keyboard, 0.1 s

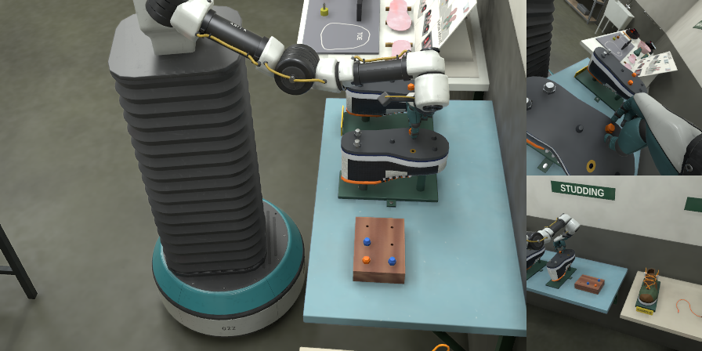R 280 1156 1306, 0 100 0, 3 0 100, 14, tips 15 27 124, 15 68 126, 7 44 74, -10 40 66, -21 39 60. Base. Camera 1338, -6 70 71, 100 8 0

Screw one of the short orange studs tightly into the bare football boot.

> x5 thumb 0 4 1 index 1 -6 0
